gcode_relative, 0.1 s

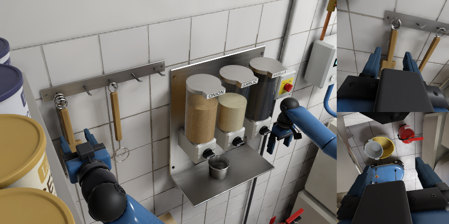R 683 -216 1011, 0 0 -100, 0 -100 0, 94. L 641 651 1447, 100 0 0, 0 -100 0, 50. Camera 14 743 1947, 71 -41 -58, -49 -87 0

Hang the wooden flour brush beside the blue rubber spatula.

M2
